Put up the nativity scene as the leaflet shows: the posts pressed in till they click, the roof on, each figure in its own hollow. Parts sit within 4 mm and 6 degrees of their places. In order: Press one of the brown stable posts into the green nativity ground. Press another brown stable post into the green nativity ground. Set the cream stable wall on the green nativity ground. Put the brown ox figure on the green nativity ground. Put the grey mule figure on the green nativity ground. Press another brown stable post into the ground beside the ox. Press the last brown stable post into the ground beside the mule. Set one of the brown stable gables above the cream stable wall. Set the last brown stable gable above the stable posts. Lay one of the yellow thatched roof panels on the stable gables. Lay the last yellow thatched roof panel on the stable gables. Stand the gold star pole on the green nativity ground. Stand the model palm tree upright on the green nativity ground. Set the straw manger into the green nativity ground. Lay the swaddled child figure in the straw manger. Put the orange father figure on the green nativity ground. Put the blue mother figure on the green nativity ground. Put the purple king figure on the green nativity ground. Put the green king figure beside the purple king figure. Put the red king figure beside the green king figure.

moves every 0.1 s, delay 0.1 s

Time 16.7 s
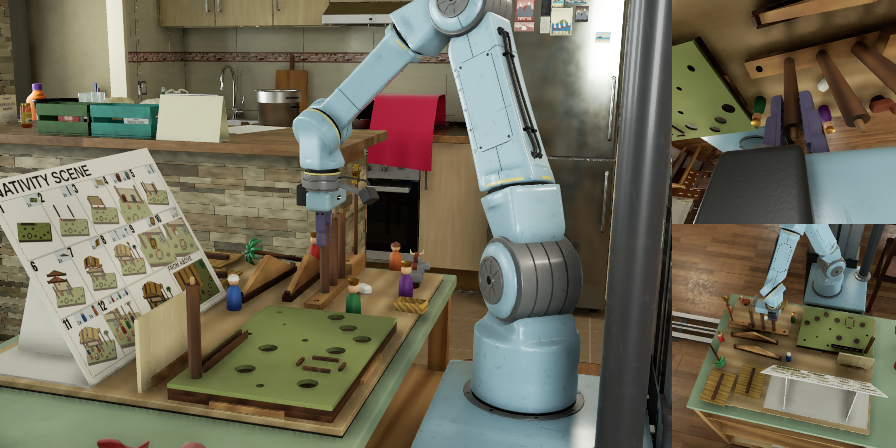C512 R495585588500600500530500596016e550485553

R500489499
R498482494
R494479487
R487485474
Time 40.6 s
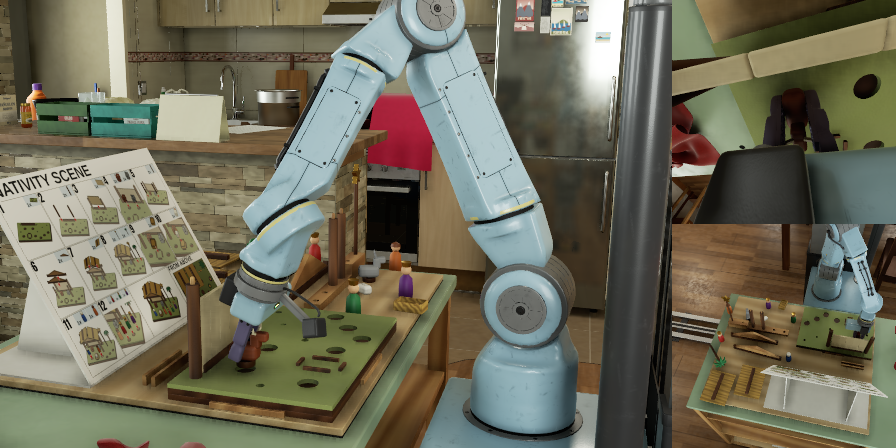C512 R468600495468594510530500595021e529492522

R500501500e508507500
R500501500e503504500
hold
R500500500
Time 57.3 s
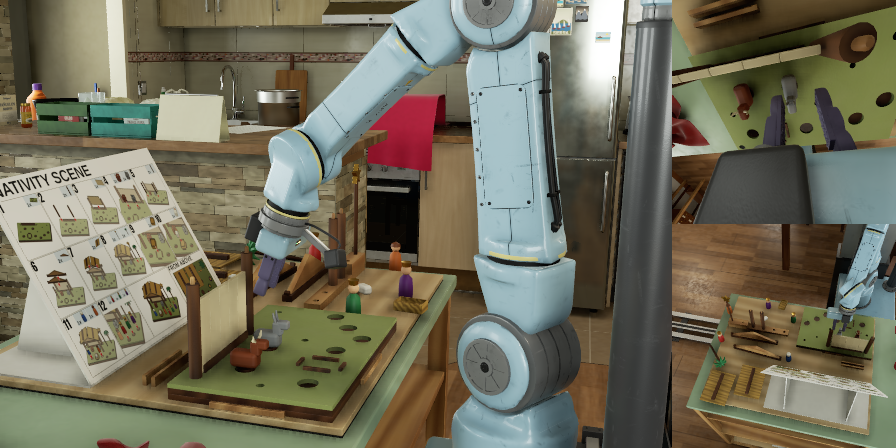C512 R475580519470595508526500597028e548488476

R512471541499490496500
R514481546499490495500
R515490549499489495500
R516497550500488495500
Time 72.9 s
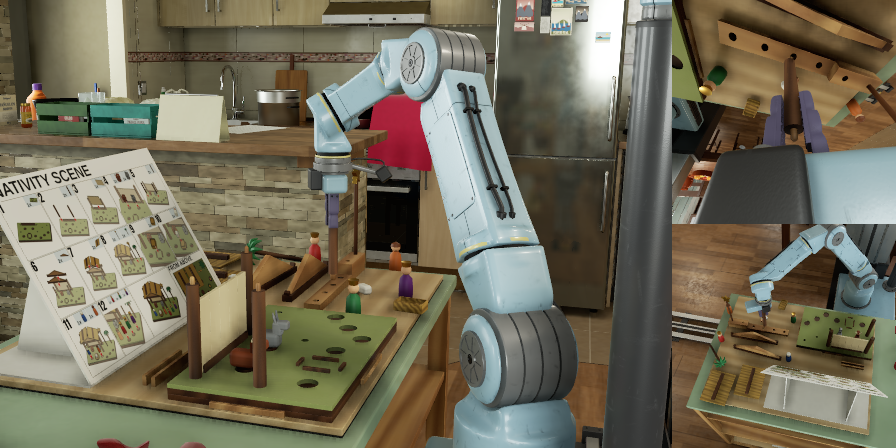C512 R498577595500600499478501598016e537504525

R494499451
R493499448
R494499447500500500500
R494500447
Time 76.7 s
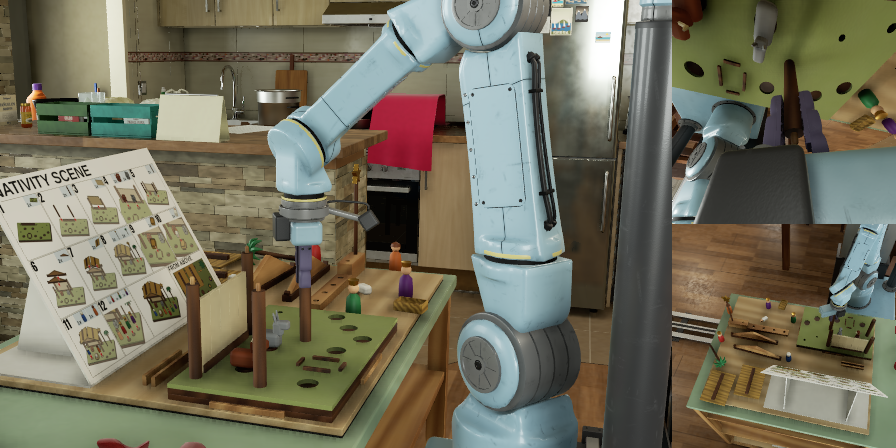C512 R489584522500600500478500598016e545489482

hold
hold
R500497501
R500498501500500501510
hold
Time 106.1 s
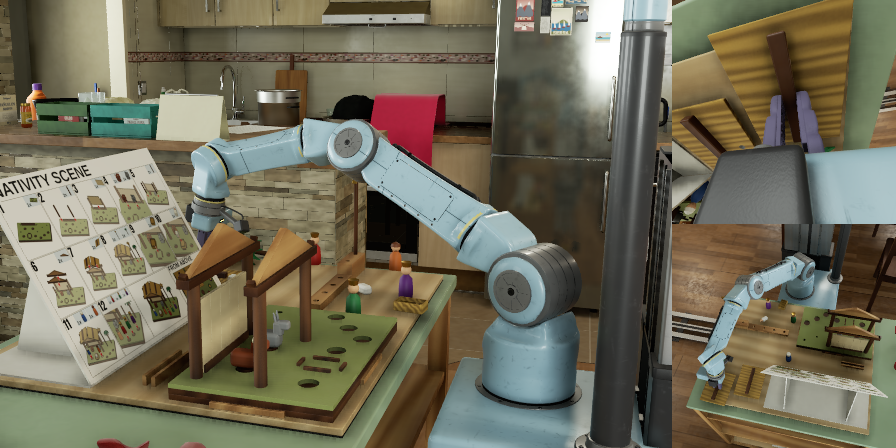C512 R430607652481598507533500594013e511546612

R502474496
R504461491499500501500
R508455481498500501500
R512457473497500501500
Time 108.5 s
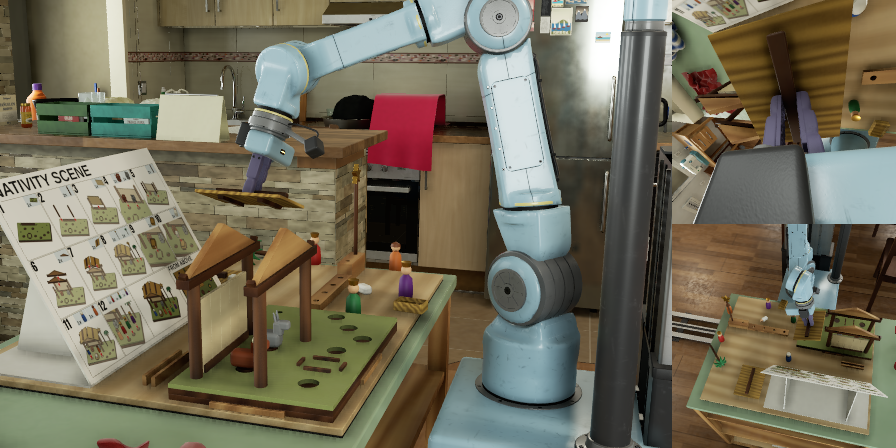C512 R468557548470592475529534590013e564489555

R514499450495500501500
R513499453495500501500
R511501462497499501500
R508503473498499501500
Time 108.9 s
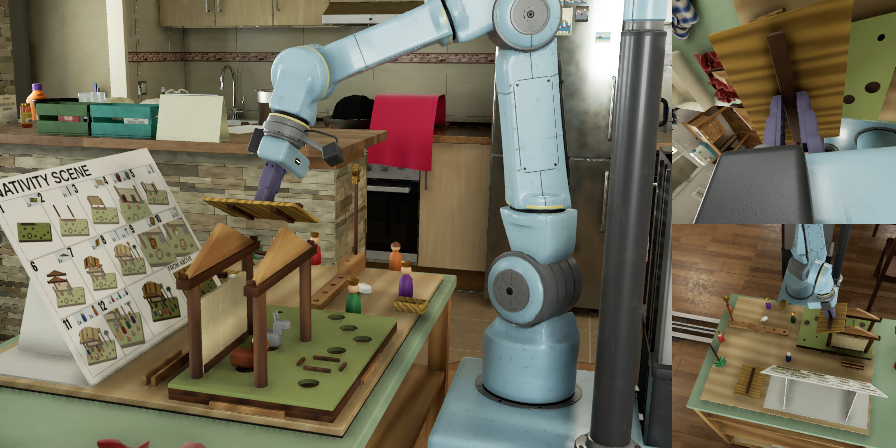C512 R475557526469590468528540587013e569489547

R504504484498500501500
R502505493
R500504498
R500502499
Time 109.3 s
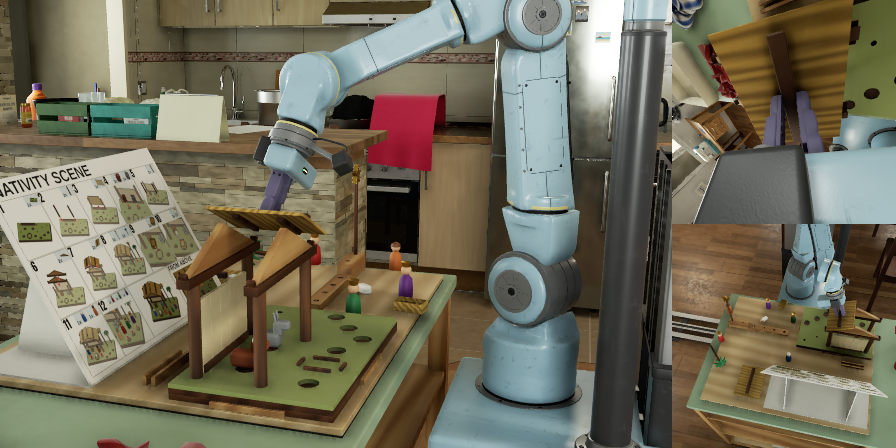C512 R476558520468589467527542586013e570489546

hold
hold
hold
R500501500
R500503500501499499500
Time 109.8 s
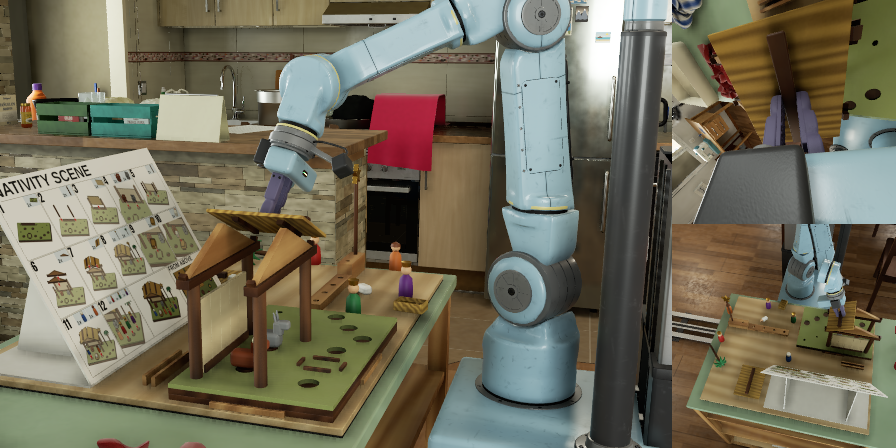C512 R476559520468589467527542586013e570489546

R500504500
R500504500
R501504500
R500505500
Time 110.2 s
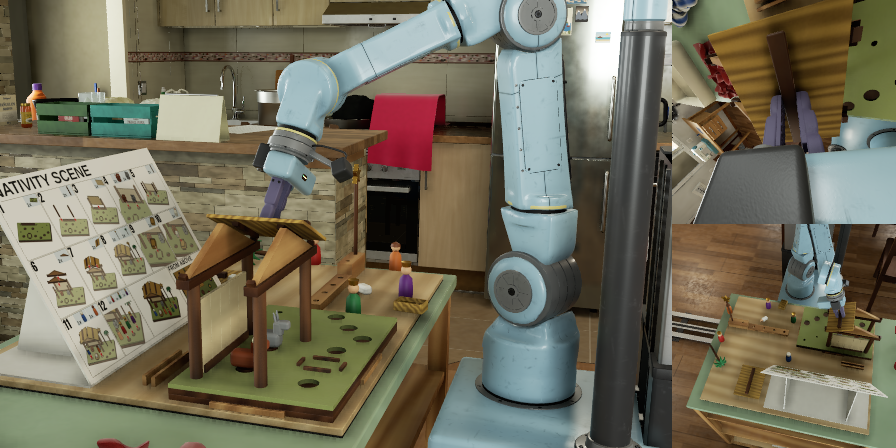C512 R476561520469589467527541587013e569489547

R500505500
R500504500
R500502500
hold
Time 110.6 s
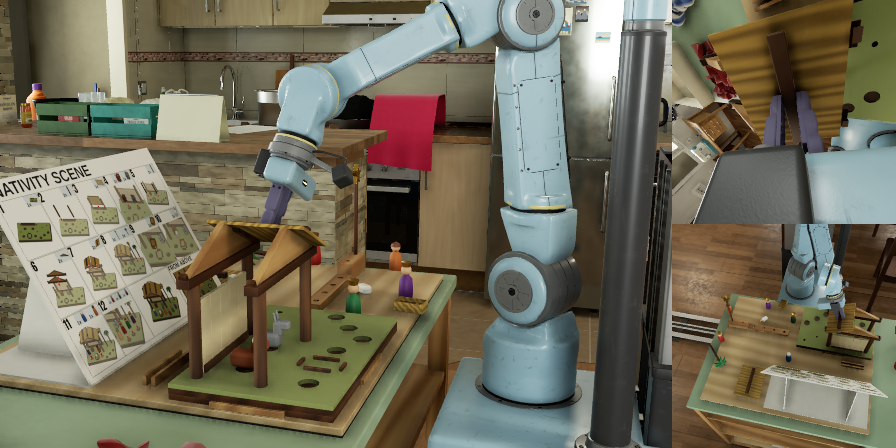C512 R476563520469589467527542587013e568489547

hold
hold
R500500500500500500510
R500500500500500500509
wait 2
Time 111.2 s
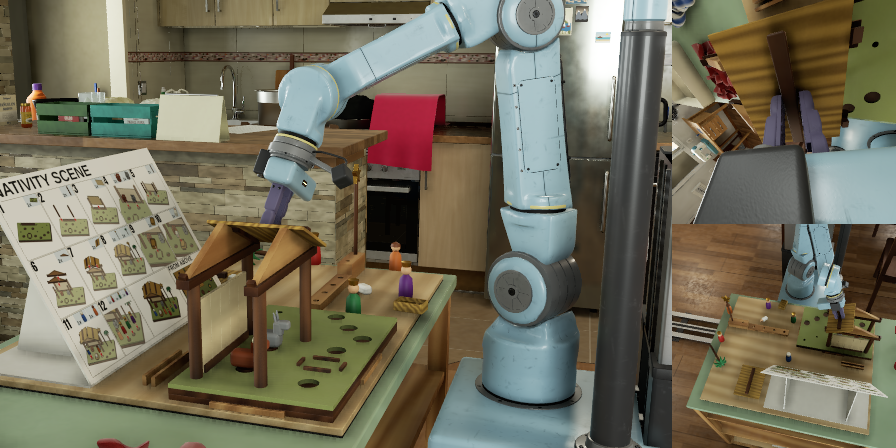C512 R476563520469589467527542587021e568489547

hold
R500499499
R499496498
R499492498
R500489499
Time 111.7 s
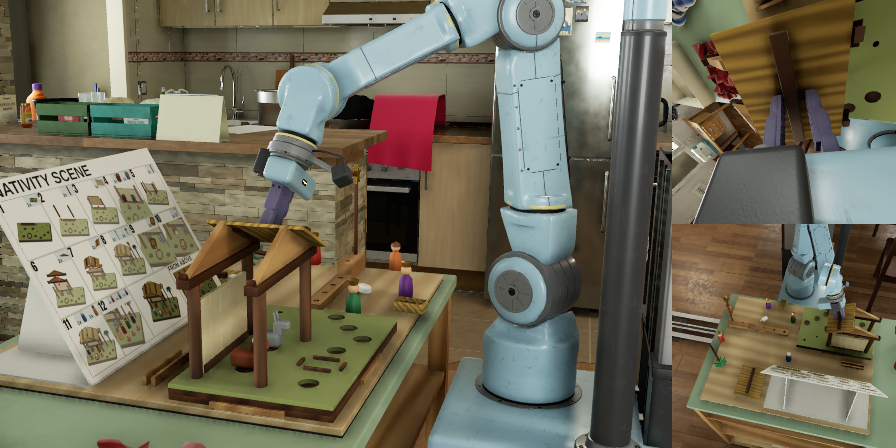C512 R476562519469589467527542587022e568489547

R500490503
R497493508501501500500
R492496520503501500500
R489499533504500500500
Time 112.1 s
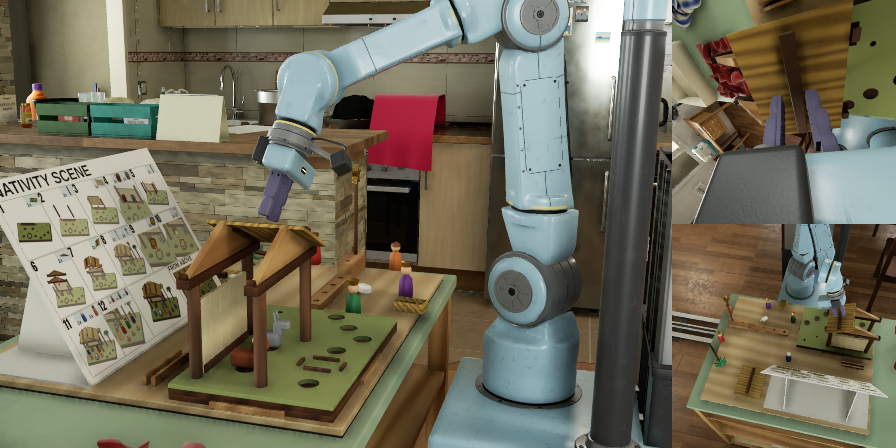C512 R476558521468589468527541587022e569489546

R485500544505500500500
R483501549506500500500
R481501552507501500500e483504528
R480500552507501500500e482505530
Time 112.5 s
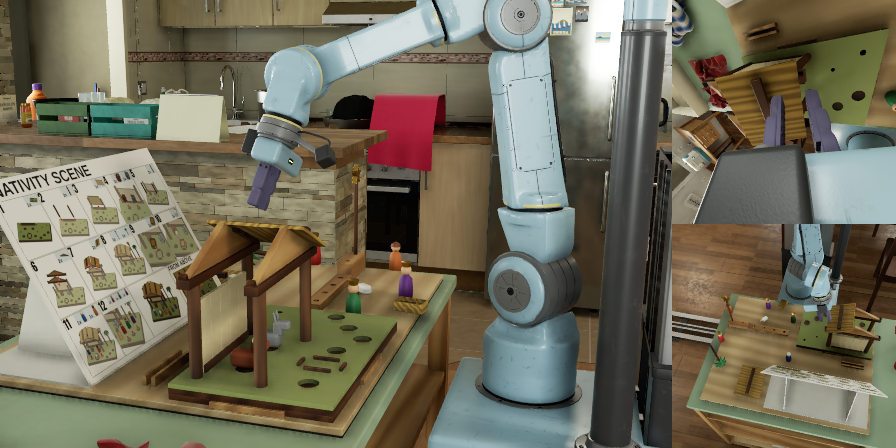C512 R469558538468591475527534590022e564489553

R480500552507501500500
R479501550507501500500
R479500549507501500500
R478500550507500500500
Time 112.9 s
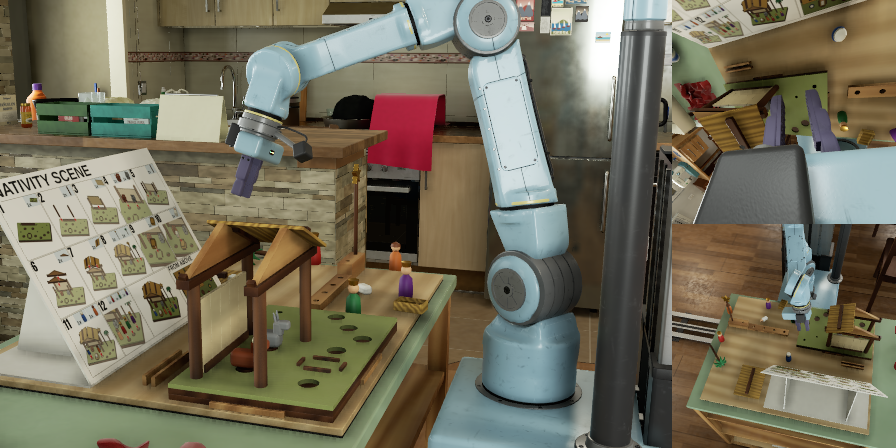C512 R459558564468594486529524593022e554493568

R478504549507500500500
R478510548506501500500
R478520544506501501500
R480529540506501501500
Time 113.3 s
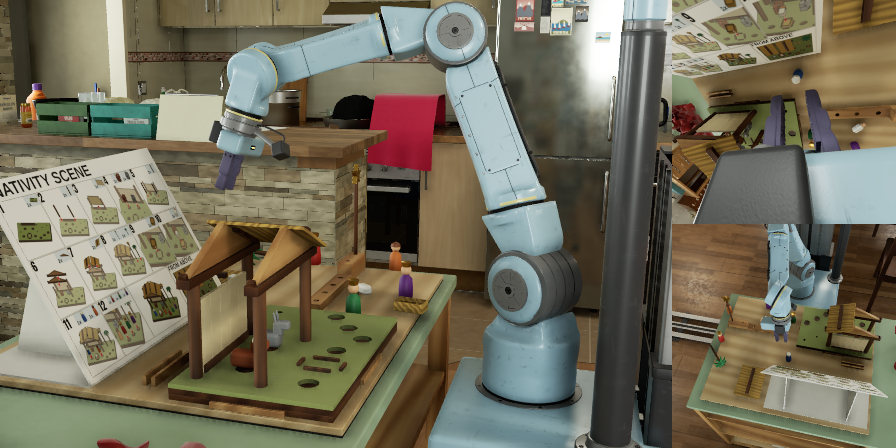C512 R449561586469595495529514595022e544499579

R482535537506500500500
R482537535505500500500
R482538533505501501500
R482539533505501501500
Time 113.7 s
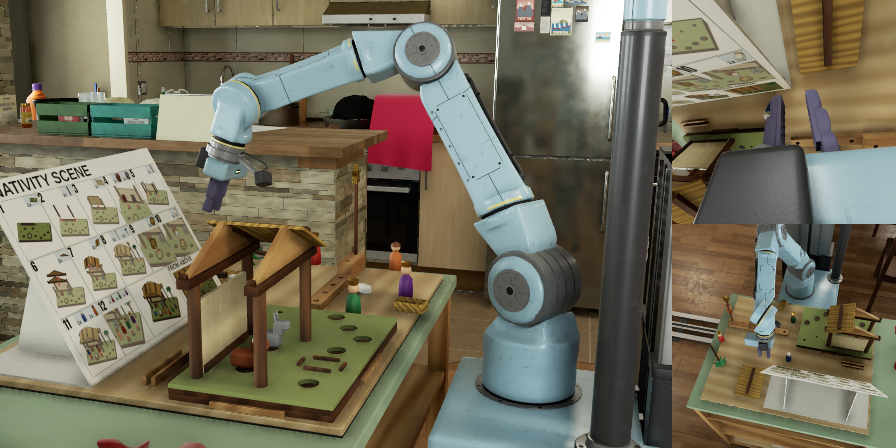C512 R441576602469595503529507595022e534507588

R483540531504501501500e478524521
R484541528504500501500e479525520
R489537519503500500500
R493531511502500500500
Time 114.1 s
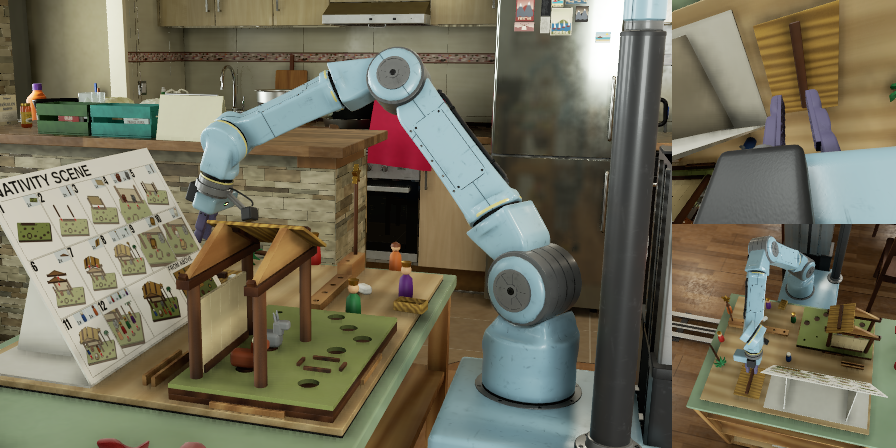C512 R434594616468594509530501595022e525518596

R497519504
R500509501
hold
hold
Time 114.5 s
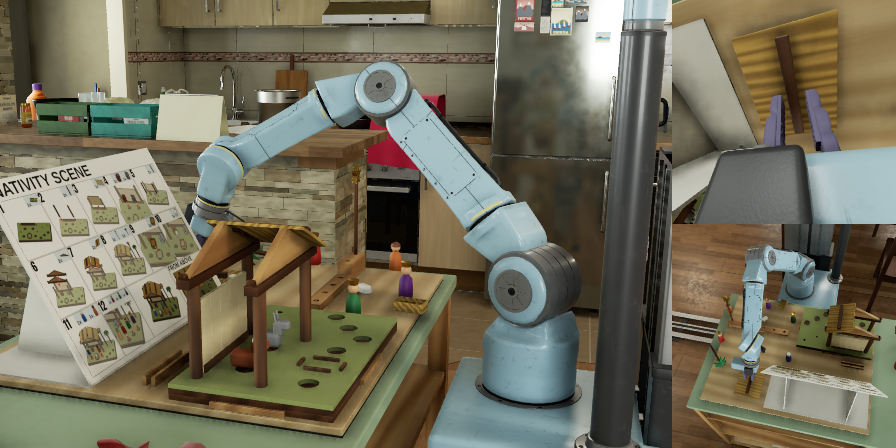C512 R433601617468594510530500595022e523520597

hold
hold
hold
R500505500
R500509500
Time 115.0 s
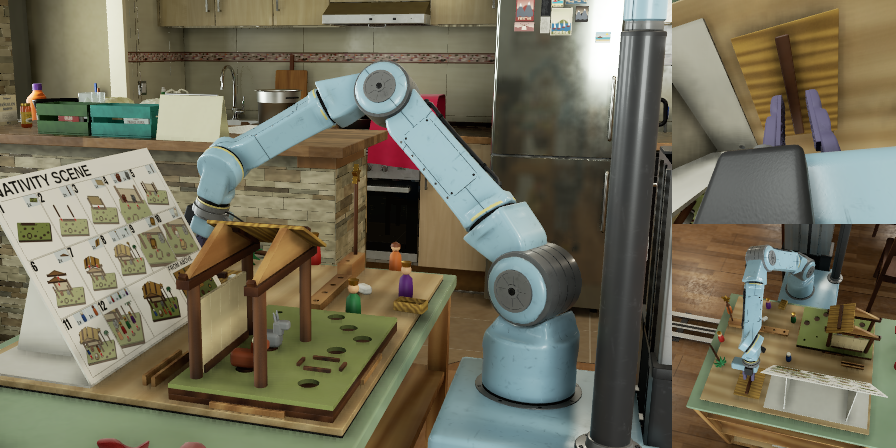C512 R433602617468594510530500595022e522520597

R500512501
R501513501
R501510501
R500505502
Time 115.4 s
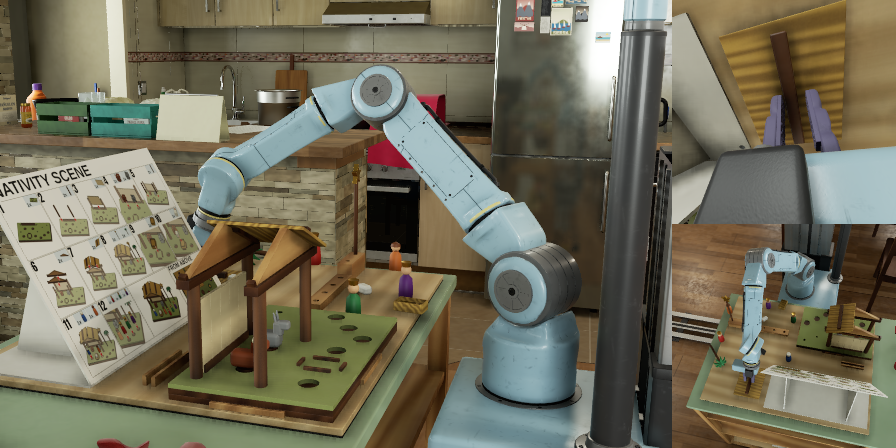C512 R433607618468594510530500595022e521522598

hold
hold
R500500500500500500478
hold
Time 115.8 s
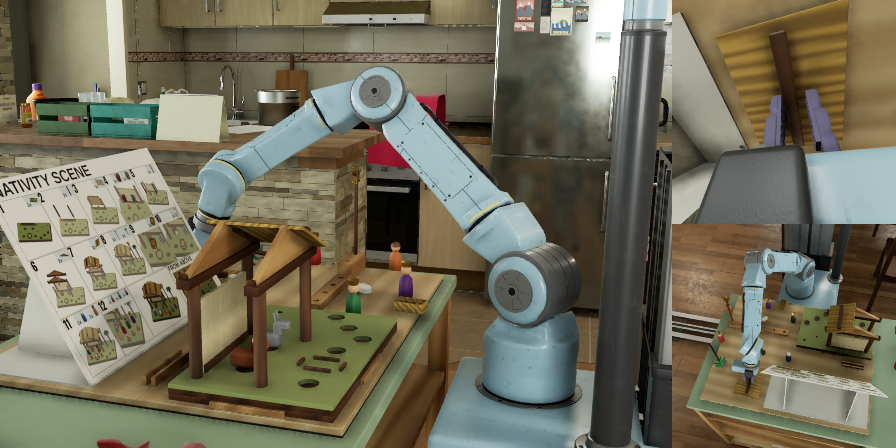C512 R433607618468594510530500595021e521522599

hold
hold
hold
R500496500
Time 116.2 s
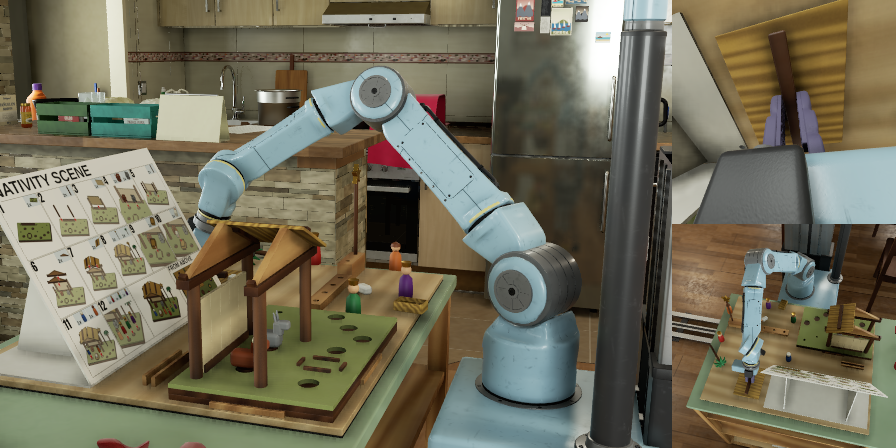C512 R433607618468594510530500595013e521522599

R501490500
R503477501
R507464501
R516458501501500500500
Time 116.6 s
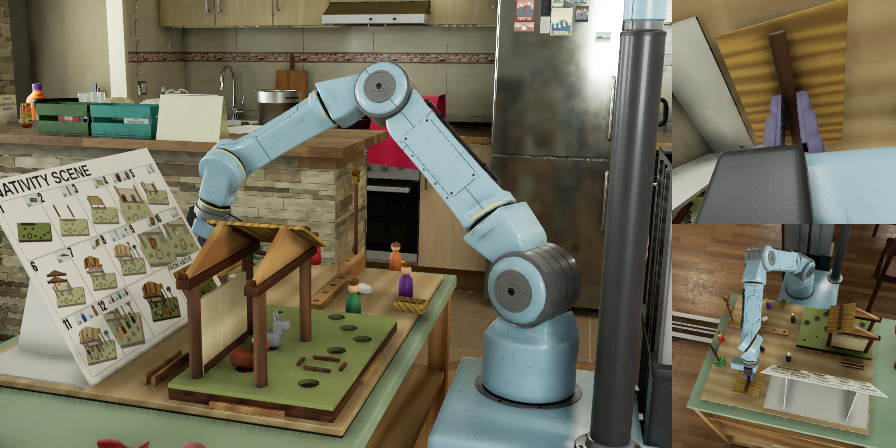C512 R434600618468594510530500595013e523520598

R525456499502500499500
R531459495503500499500
R534461491503500499500e534472481
R534463485503500498500
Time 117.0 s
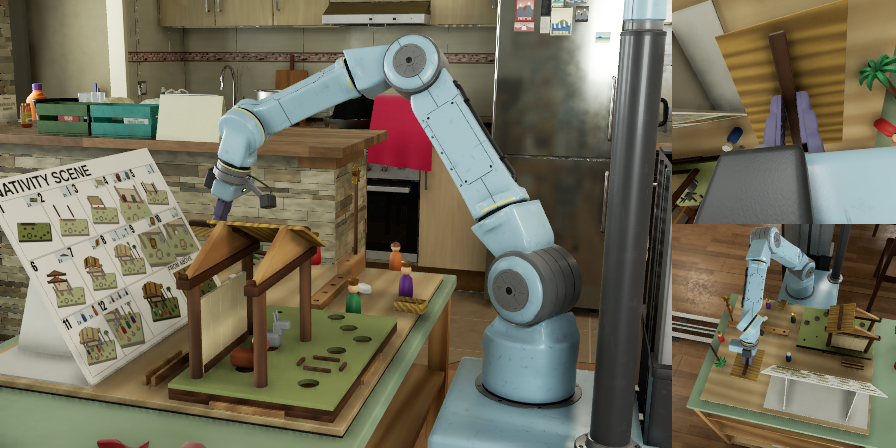C512 R447579616469594514530496595013e538506589

R531463480503500498500
R527463474503500499500
R524464471503500499500
R520464468503499498500
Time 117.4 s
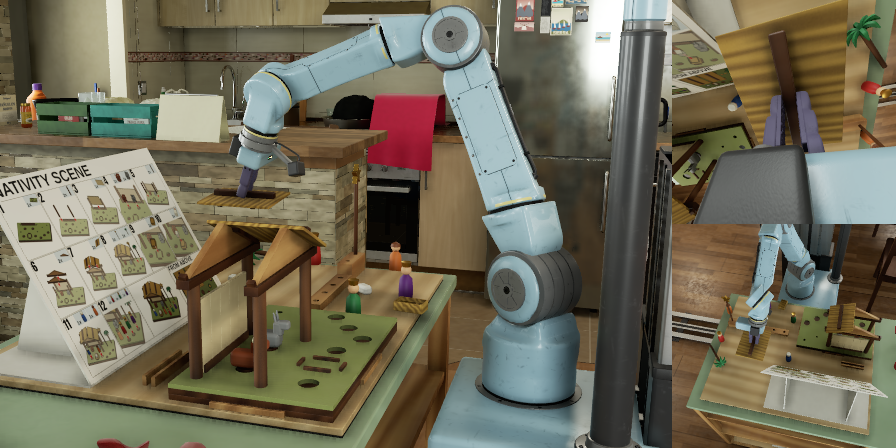C512 R459565608470594518530491595013e549498579

R517465465503500498500
R515469461503500499500
R513475456503500499500
R511485453503500498500
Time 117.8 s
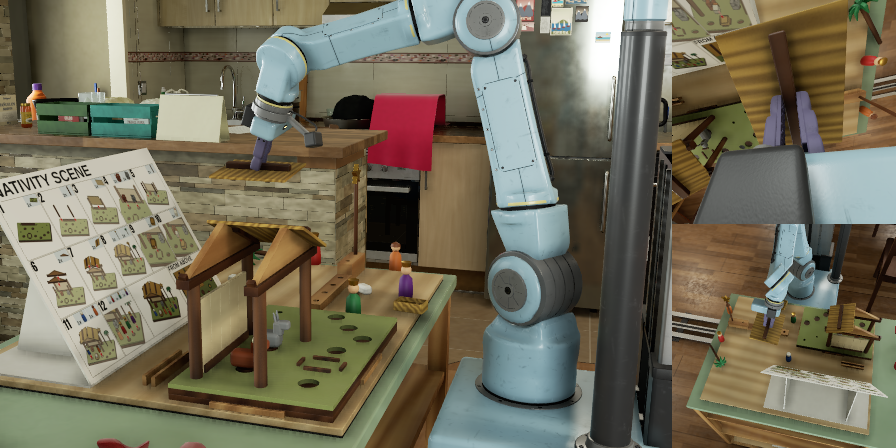C512 R467550589472593523530485594013e560491561

R509493450504499498500
R507498448504499498500
R505500449504500499500
R503500450504500499500
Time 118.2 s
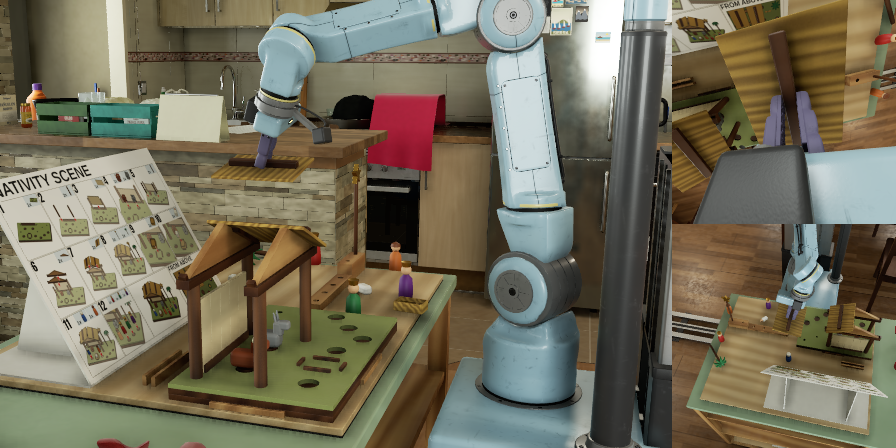C512 R470548569474592528529480594013e564489553

R503500449504500498500
R501500448504500498500
R500500449504500499500
R499500448504500499500e477504504
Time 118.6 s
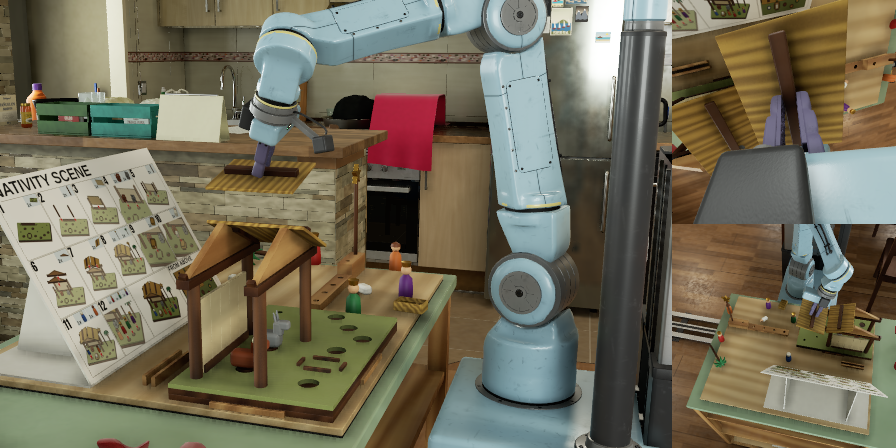C512 R471548544476590535529472592013e560490550

R498500448504500499500
R497501448504500498500
R497501447504499498500
R496501449504499499500
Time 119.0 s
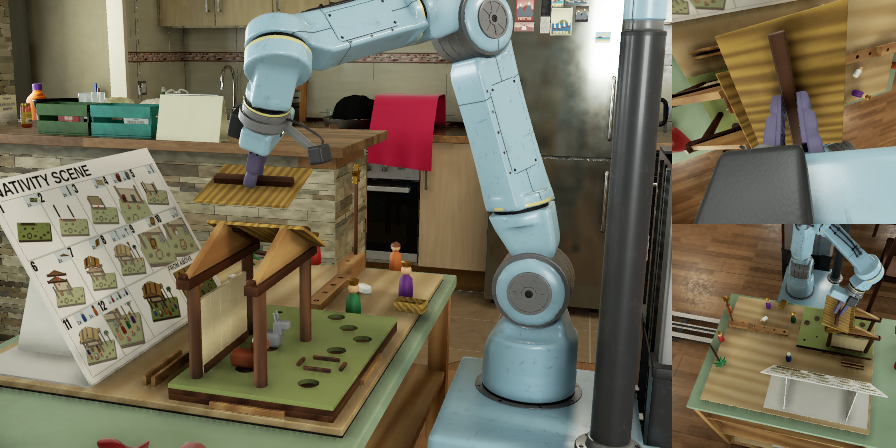C512 R470548521478588541528465590013e546493549

R496503449504500499500
R495512451504500499500
R495520457503500499500
R497524466502500499500
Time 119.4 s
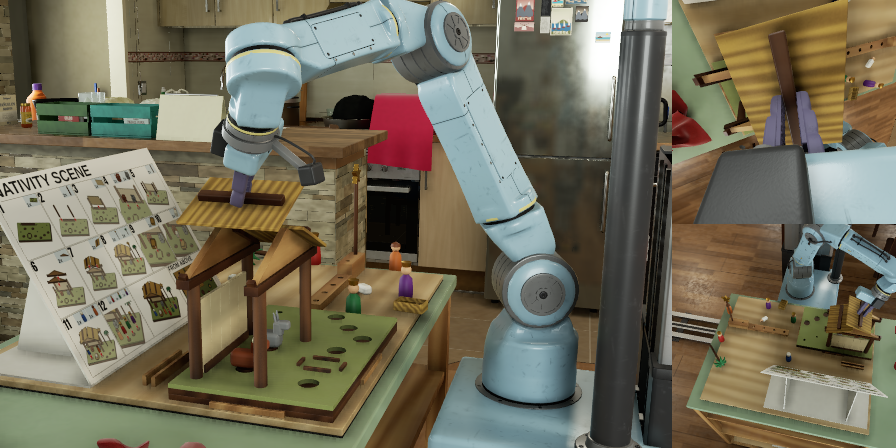C512 R468551502479586546527460588013e534499542

R498524475502500500500e478515485
R498516487
R499508494
R500503498
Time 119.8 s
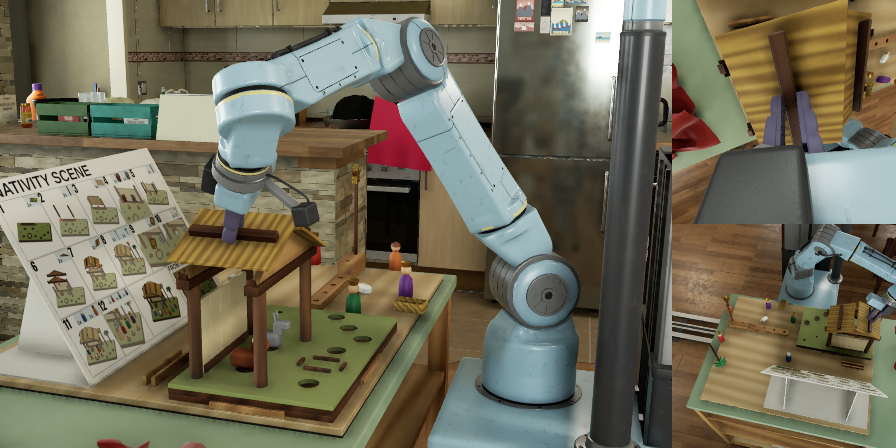C512 R468560492479585548527458587013e524505534

hold
hold
hold
R501501499500499499500
R501502499
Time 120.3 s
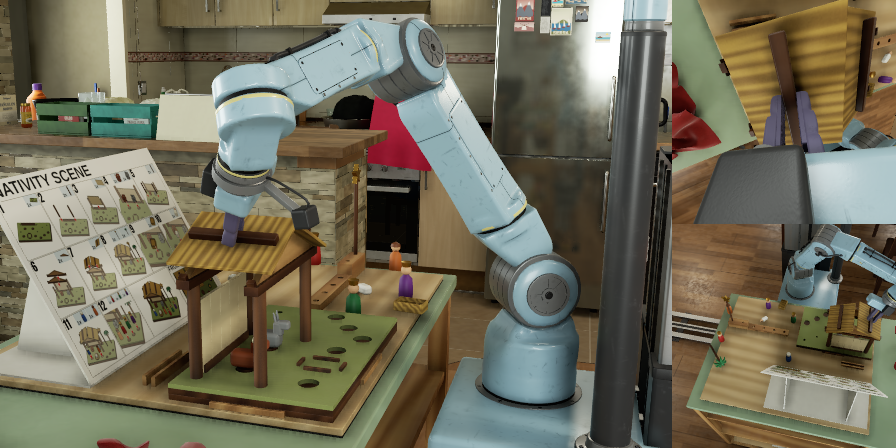C512 R467560492479585548527458587013e524505534

R500503500
R500504500
R500505500
R500505500
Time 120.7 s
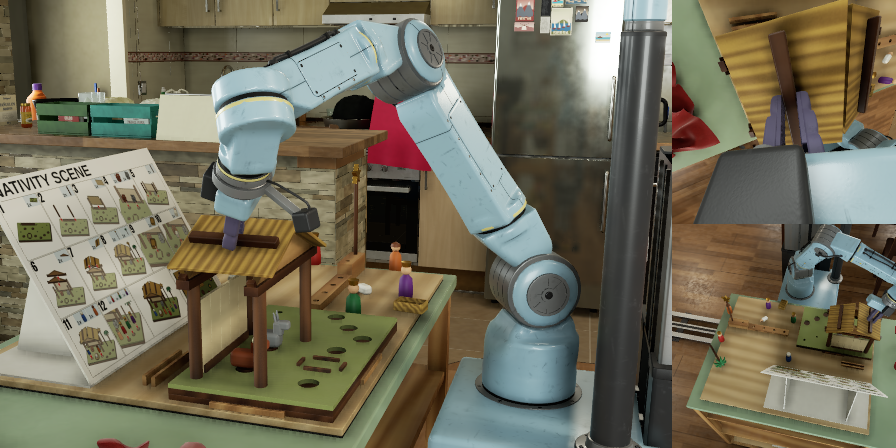C512 R468562492479585548526458587013e523505534

R500505500
R500504500
R500502500
R500501500
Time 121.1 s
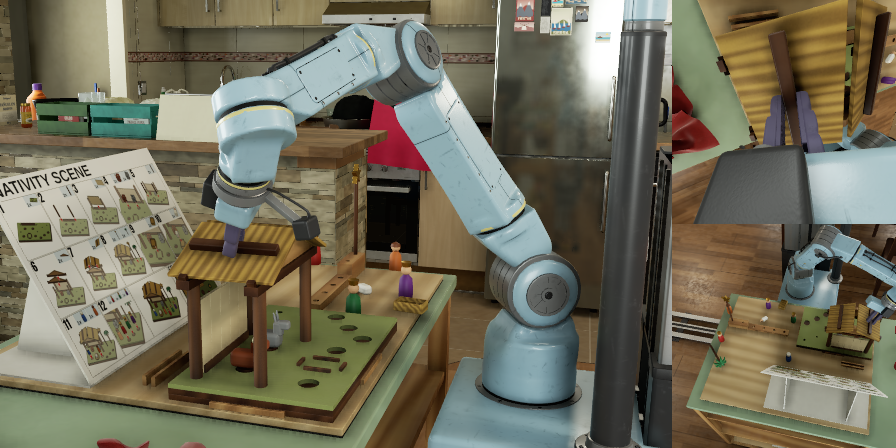C512 R468564492479585548526458587013e523506535

hold
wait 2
R500500500500500500510
R500500500500500500509
hold
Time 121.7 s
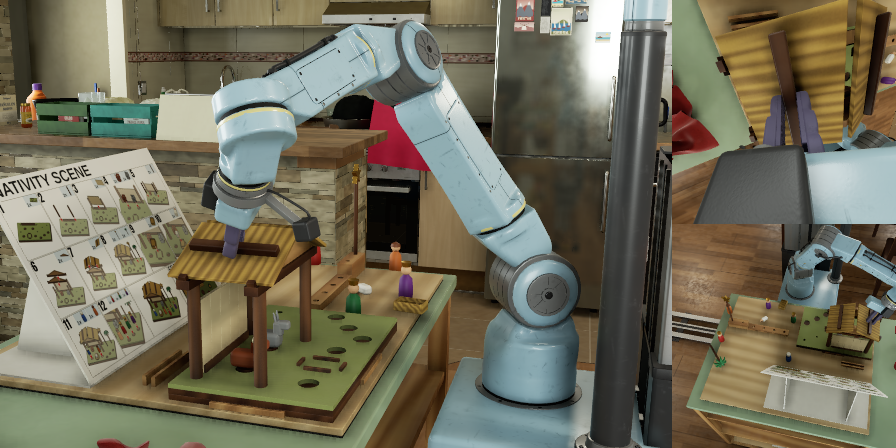C512 R468564492479585548526457587015e523506534

hold
hold
R499500499
R499499497
R500494498
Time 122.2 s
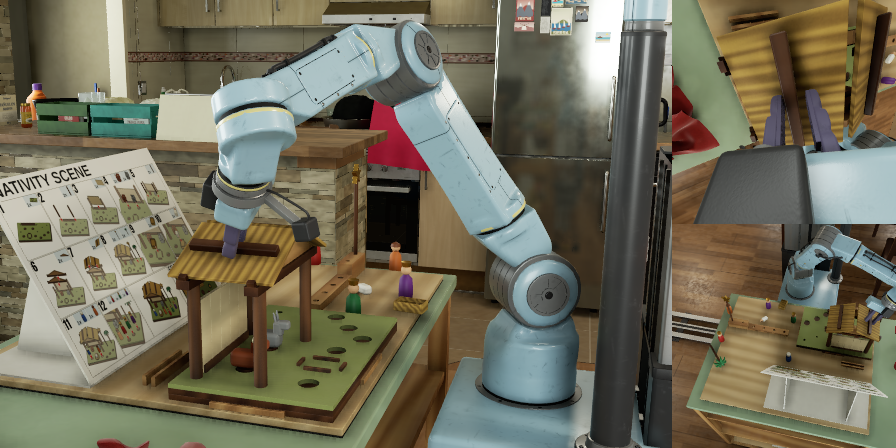C512 R467564492479585548526458587022e523506534

R500488499
R500479501500501500500
R501474504500502499500
R504478514499504499500
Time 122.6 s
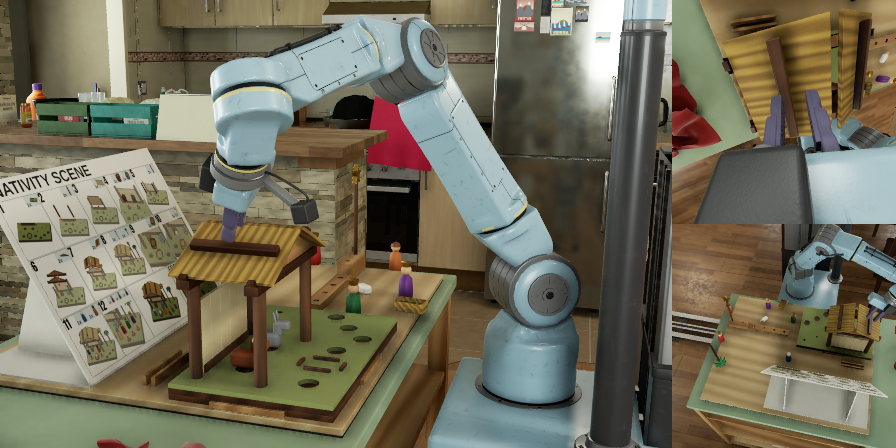C512 R467557492480585548527458586022e524505533

R507488525497508499495
R511496537496512499500
R514499546496514499500e521486530
R515500550495515499500
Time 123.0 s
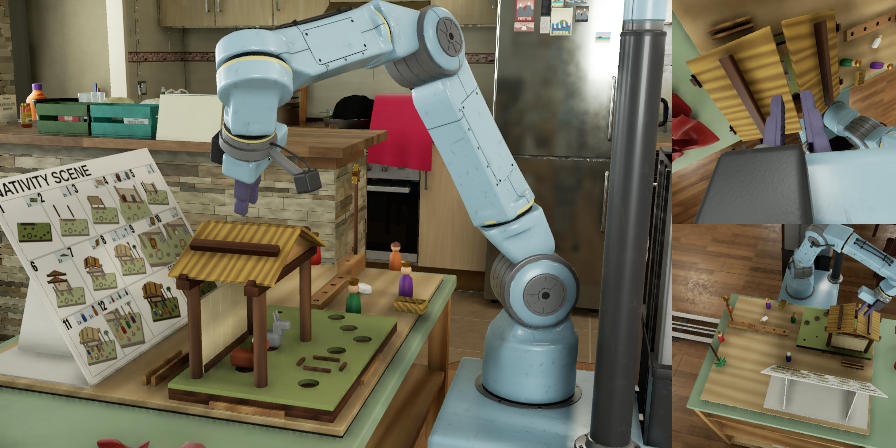C512 R472552507489588546541462583017e533499543

R515500550495516499500
R516500549495516499500
R515500550495516499500
R515500551495517500500
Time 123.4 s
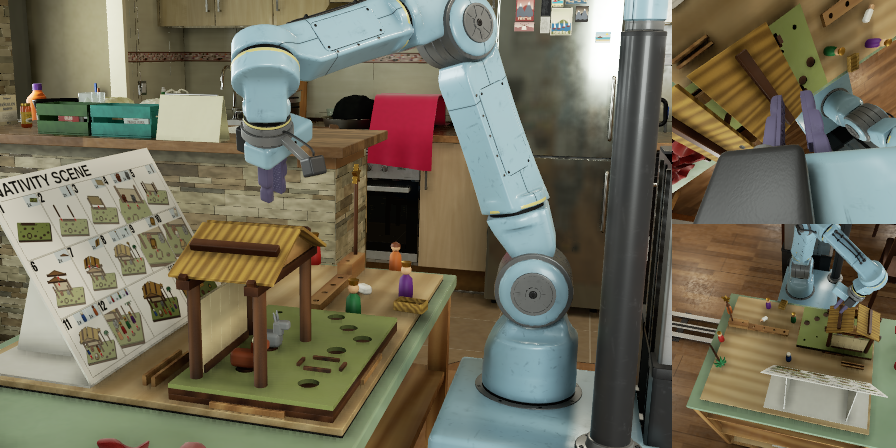C512 R478552527500591541557467575017e544494550

R515500551494517500500
R515500551494516500500
R514500550495516501500
R515500549496516501500
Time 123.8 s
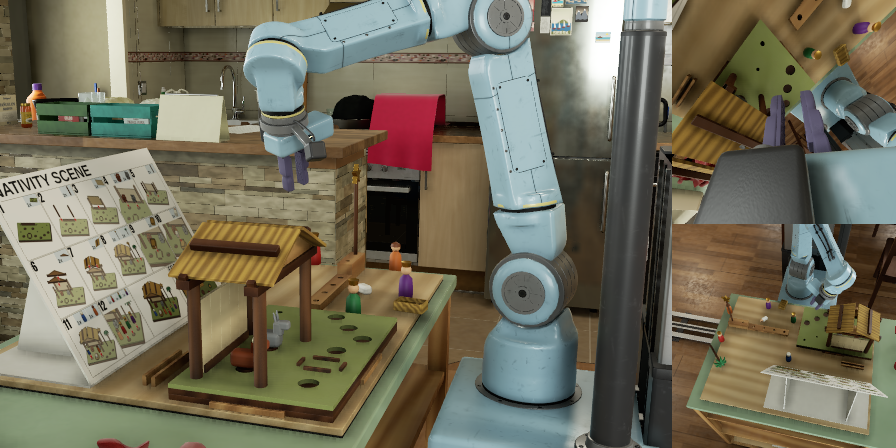C512 R485553552509595530577474559017e560490552

R515500550496516502500
R514500550495516502500
R514500551495516502500
R514500550496516502500
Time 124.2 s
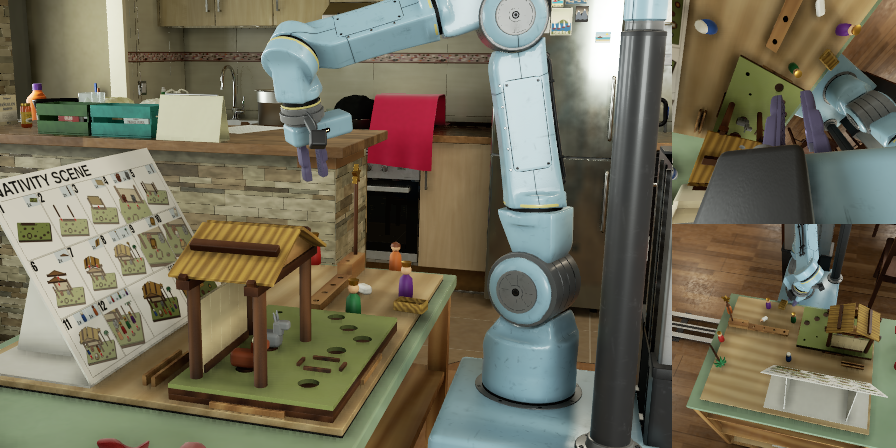C512 R492553575512597520590481539017e565489553

R514500549496516503500
R514500551496516504500
R514501550496516503500
R514501550496516503500
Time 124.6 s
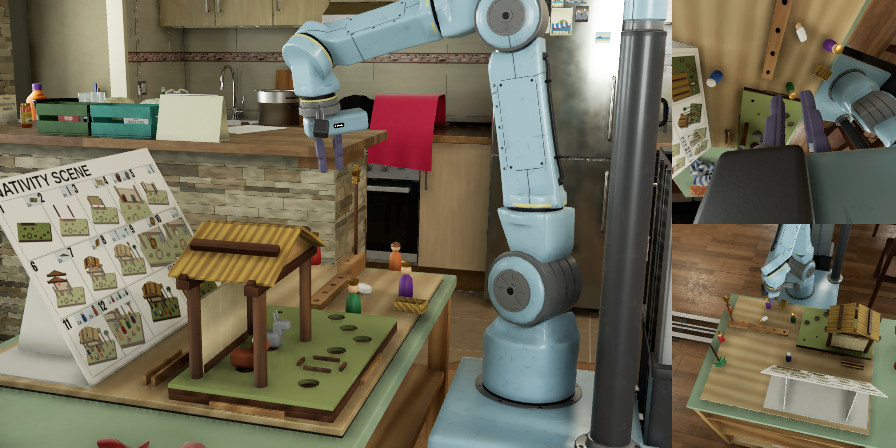C512 R498553597511599511598487517017e565489557

R514500550496516504500
R513500550497516504500
R513501550498516504500e497504525
R513501550498516505500
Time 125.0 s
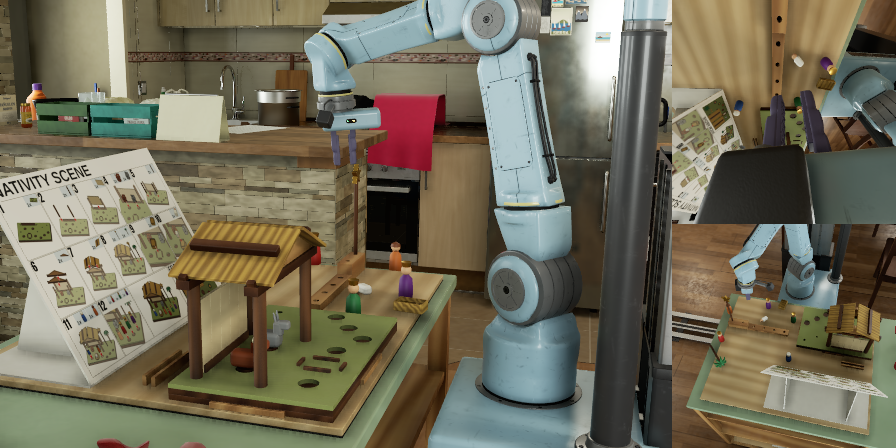C512 R504553619507600503600493493017e563491567

R513500547498515505500
R510500538498512504500
R508501530499510503500
R505503519500506502500
